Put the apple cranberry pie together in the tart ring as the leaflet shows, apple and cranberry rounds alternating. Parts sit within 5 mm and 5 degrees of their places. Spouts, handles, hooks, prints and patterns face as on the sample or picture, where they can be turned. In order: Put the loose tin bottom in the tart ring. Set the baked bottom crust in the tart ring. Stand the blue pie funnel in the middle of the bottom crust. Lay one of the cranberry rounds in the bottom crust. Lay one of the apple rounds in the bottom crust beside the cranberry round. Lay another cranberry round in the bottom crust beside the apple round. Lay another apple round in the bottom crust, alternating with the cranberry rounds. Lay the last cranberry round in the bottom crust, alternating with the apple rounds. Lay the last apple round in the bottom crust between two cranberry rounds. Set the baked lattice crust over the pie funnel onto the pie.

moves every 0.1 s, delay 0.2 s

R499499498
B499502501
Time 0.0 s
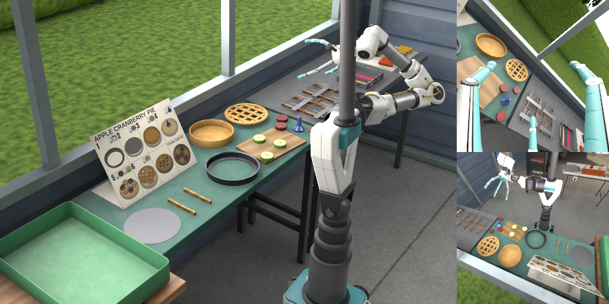C531 R583741822439550562556472578175t500404700i583548700m417548700e698758782

B496507503
R499498498 B491515506
B486523508
R498496494 B481531511
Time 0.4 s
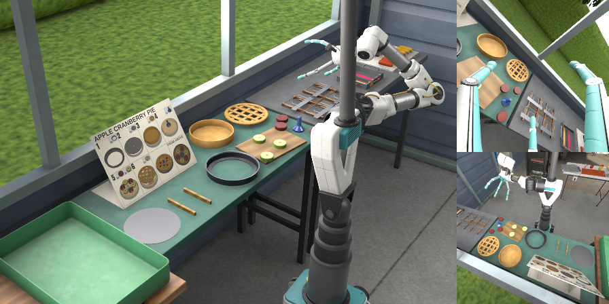C531 R582742820438550561555473579175t500404700i583548700m417548700e697757781

B478537514
B474543517
B471547518
B467551520
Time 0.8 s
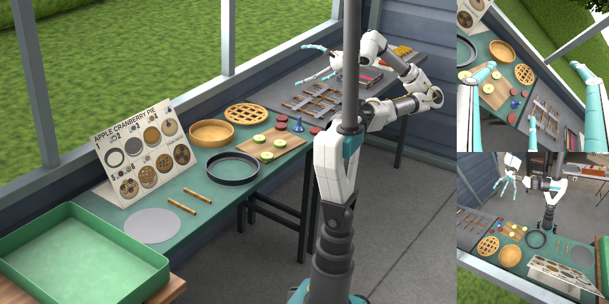C531 R576741800436550558552472581175t500404700i583548700m417548700e692757768

B465555521
B464558522
B463560523
B462560524
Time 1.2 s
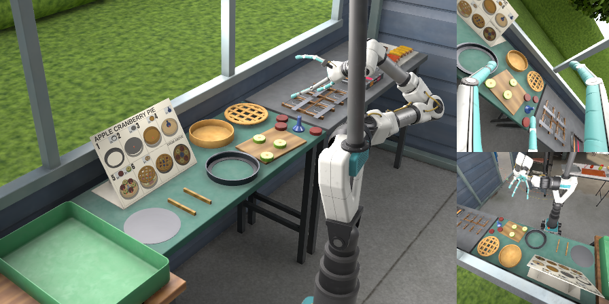C531 R568741771432550554547472584175t500404700i583548700m417548700e686757746

B462560524
B462560523
B464558522
B466555521
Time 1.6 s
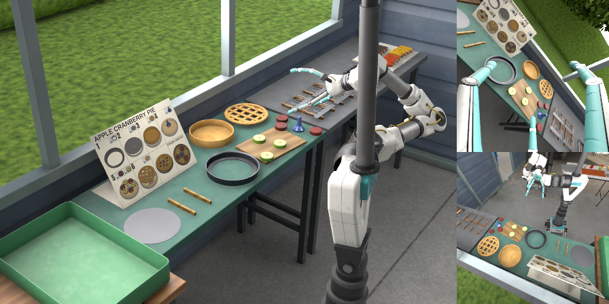C531 R562741739429550550541472587175t500404700i583548700m417548700e682757721

B468551520
B471546518
B475541516
B478535513
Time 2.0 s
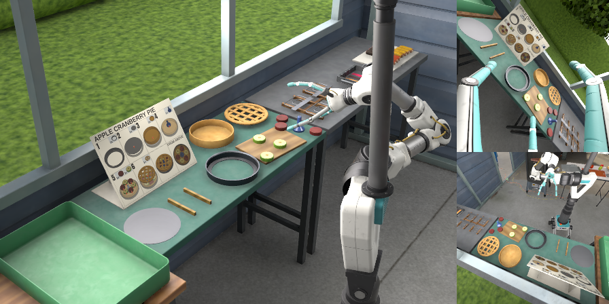C531 R558741710426550545536472589175t500404700i583548700m417548700e679758699

B482529511
B487521508
B492514506
B496506503
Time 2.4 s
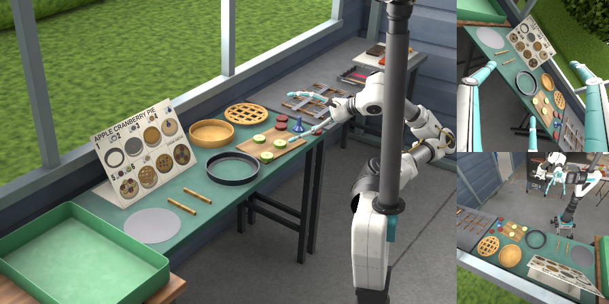C531 R557741694425550543533472590175t500404700i583548700m417548700e679758687

hold
hold
hold
hold
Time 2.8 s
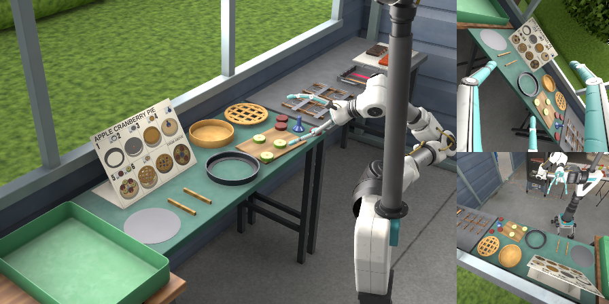C531 R557741693424550542533473590175t500404700i583548700m417548700e679758685

hold
hold
R498498498499500500500
R495499500497501501500
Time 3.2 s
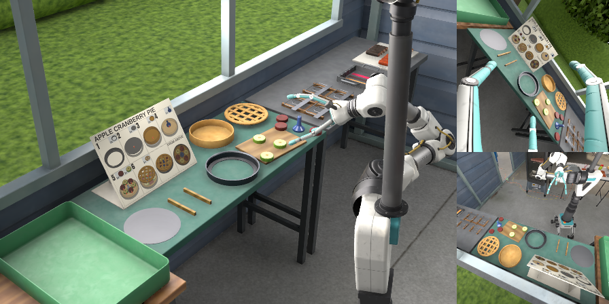C531 R557741693424550542532472590175t500404700i583548700m417548700e678758686

R491499502495503502500e496500505
R486500504493504503500e490498509
R480501505490505504500e484495513
R474502506487506504500e479493518
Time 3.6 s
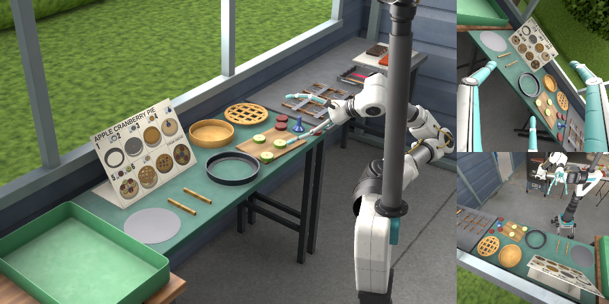C531 R554741693424551542535477591175t500404700i583548700m417548700e676756688

R468504507484508505500e473492522
R463505508482510506500e468491524
R457507507481511506500e463487525
R452510505479513506500e458485526
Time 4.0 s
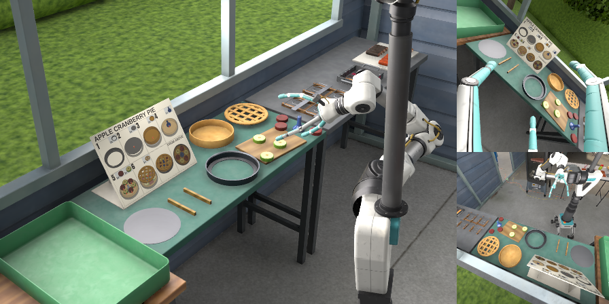C531 R545743696425554539543495590175t500404700i583548700m417548700e666753696

R447513503478514506500e452487527
R442517501477516506500
R439520499476518506500
R435524495476520506500
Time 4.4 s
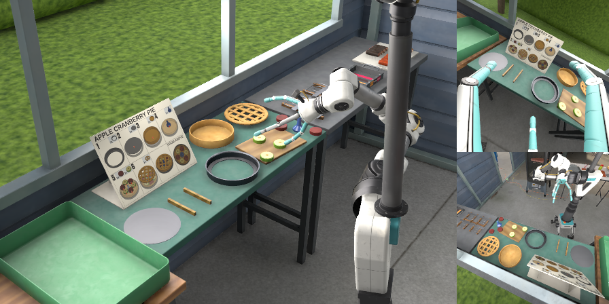C531 R528748698427558536556520580175t500404700i583548700m417548700e649748706

R433528491476521506500
R432532486477522506500
R432535482478523507500e427490509
R432537478480523507500e426491504
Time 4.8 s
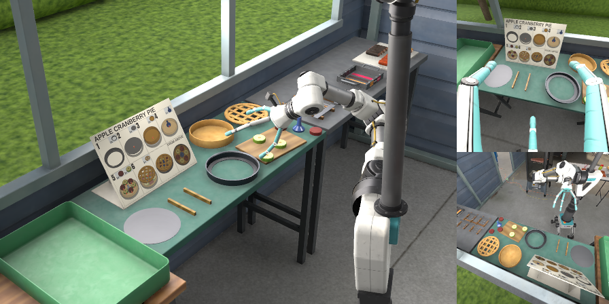C531 R506757696432564535570543557175t500404700i583548700m417548700e625743712

R434539474482524508500e426491499
R437541470483523508500e427493494
R440542466484523509500e427497489
R444542464486522510500e430499485
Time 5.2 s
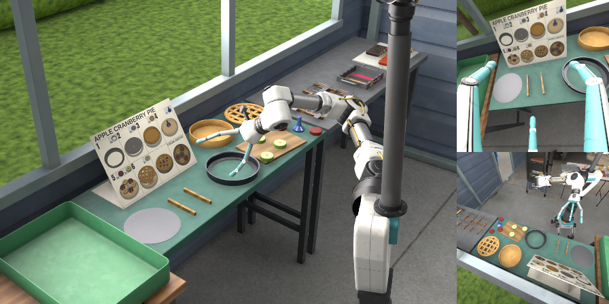C531 R484771689437568538578558525175t500404700i583548700m417548700e599740712

R448541462488521511500e432502481
R452539461489520512500e435504477
R457537460490519512500e439506475
R461535460491517512500e444505473
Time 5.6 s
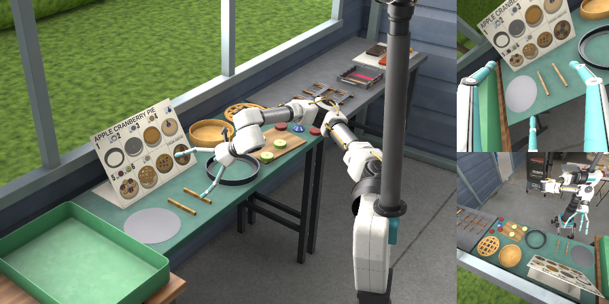C531 R466785677440567543573568496175t500404700i583548700m417548700e575740706

R466532461492515513500e451504473
R470528463493513512500e457506474
R475525466494511512500e462506474
R479521469495509511500e468507477
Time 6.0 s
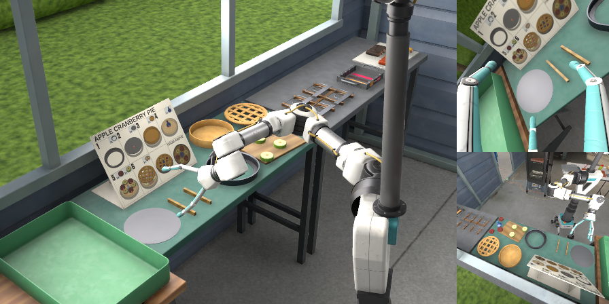C531 R454796665439563548561576477175t500404700i583548700m417548700e556741696

R482517473495507510500e474505479
R486513477496505508500e479505482
R490510482497504506500e485504487
R494507486498502504500e490504491
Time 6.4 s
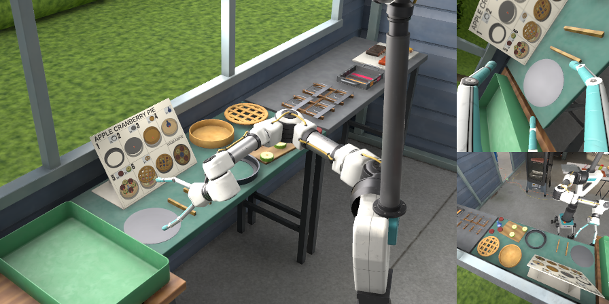C531 R447803656437559550549581467175t500404700i583548700m417548700e546742688

R497503491499501503500e495503496
Re498502498
hold
R500499499
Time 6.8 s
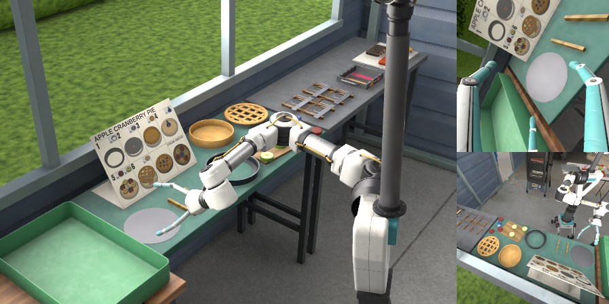C531 R445805653436557551545582465175t500404700i583548700m417548700e544743686

R501499499500500500500
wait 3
R501498498
hold
R501497498
hold
hold
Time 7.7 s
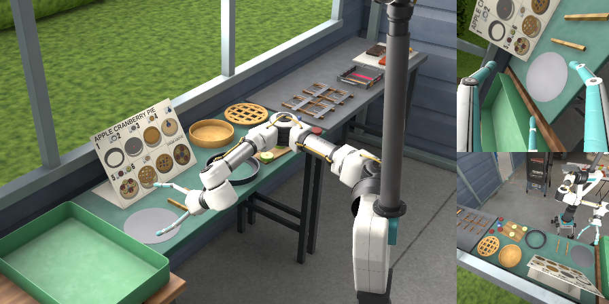C531 R445805653436557551545582464175t500404700i583548700m417548700e544743686

hold
R496500503
R490502508
R479505517499500499500
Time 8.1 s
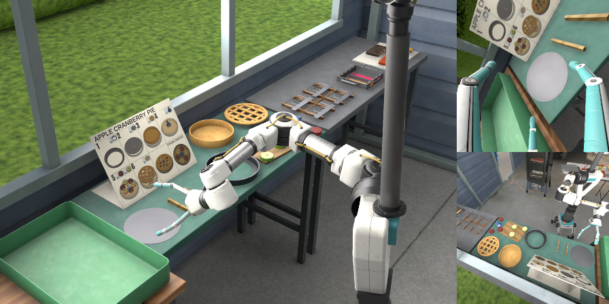C531 R445804653436557551545582465175t500404700i583548700m417548700e544743686

R470507525499500498500
R461509532498500498500
R455510536498500498500e494508495
R452511538498500498500e493509493
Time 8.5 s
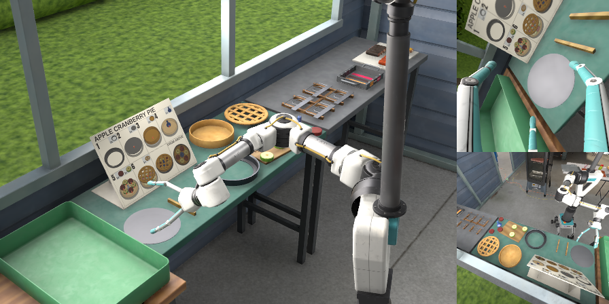C531 R436807660437559550547581463175t500404700i583548700m417548700e543745686

R452511540498500498500e489509489
R452511540
R453511539499500499500
R457516535499500499500
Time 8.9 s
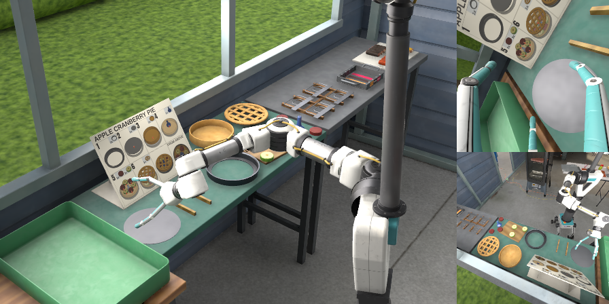C531 R420811673439562549549578461175t500404700i583548700m417548700e540748682

R463520530499500499500
R475523521
R486523512
R495520504500499500500
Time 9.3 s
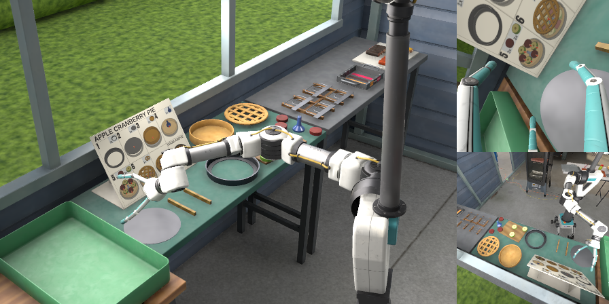C531 R407818684441564548550577460175t500404700i583548700m417548700e534753675

R499515500
R501508499
hold
R504502496
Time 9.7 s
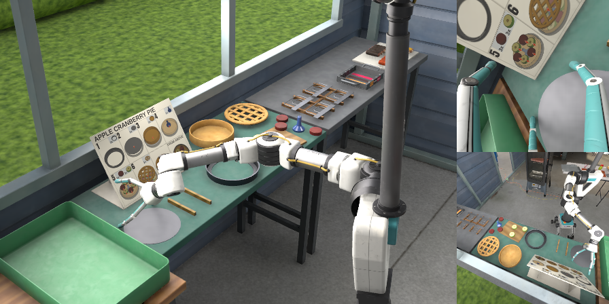C531 R405824685440564548550577460175t500404700i583548700m417547700e533756674

R507502494m500502500
R512502490i500502500
R515501487m500505499
R518501485i500504499
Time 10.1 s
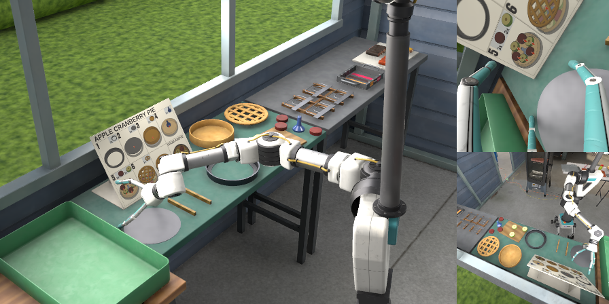C531 R406824684440564548550577460175t500404700i583545700m417545700e534756675

R519501485i500505499m500506499
R520501484m499506499
R520501483i500506499m500507499
R521501483i500506499
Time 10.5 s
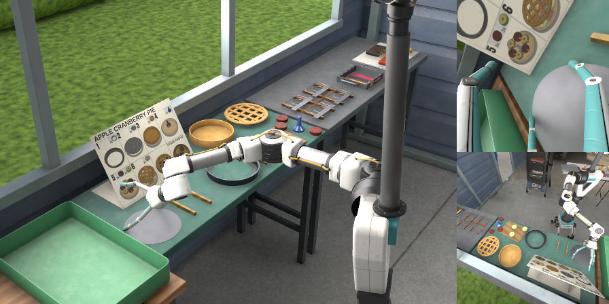C531 R412824680440564548550577460175t500404700i583546700m417546700e536755678

R521502483i501507499m500508498
R521502483e505497506
R520502483
R518502485i500507498
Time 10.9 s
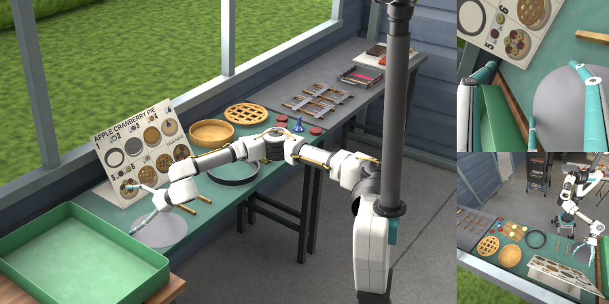C531 R418824675440564548550577460175t500404700i584547700m417547700e539754681

R515502487i500507498m499507498
R511503491i500507498m499507498
R506502495m499507499
R501498499
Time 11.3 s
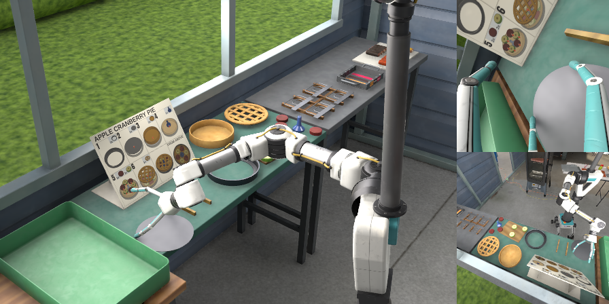C531 R422824671440564548550577460175t500404700i583548699m417548699e540753682

R499492501
R500482500501499499500i501506499
R504472496503498498500t500503500i498499500m502500500
R514472488507494496500t500508500i492491501m507492501
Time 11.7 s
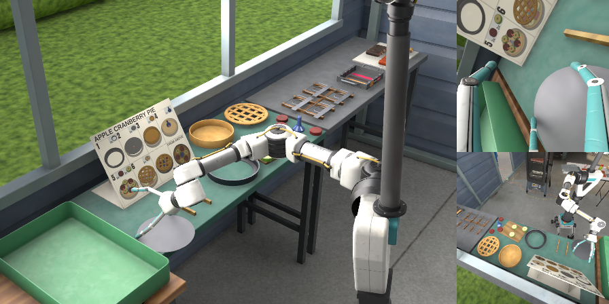C531 R422822671440564547551576460175t500404700i583554698m416553699e540752682

R524480480511490493500t500512500i490489501m510489501
R532491474514487491500t500511500i490491500m509491500
R535496471516486490500t500511500i490493500m509493500e502486502
R536498470517486489500t500511500i490494500m509494500e501484500
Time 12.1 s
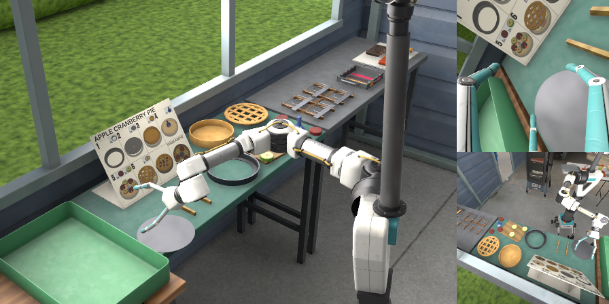C531 R428815667439563548559577473156t500416700i573543699m427543700e542747684

R535499470517486489500t500511500i489493500m510494500
R535499471516486489500t500511500i489494500m510494500
R536500471516486489500t500511500i489494500m510494500
R536500471516486489500t500511500i489494500m510494500
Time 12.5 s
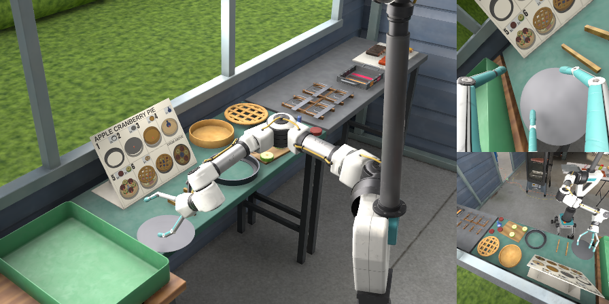C531 R440815657438561550570572498127t500430700i559534699m438535700e542742684

R536500470516486489500t500511500i489493500m510494500
R536501470516486489500t500511500i489493500m510494500e493488491
R535505471516486490500t500511500i489494500m510494500e491489488
R533515473515487490500t500512500i490494500m510494500
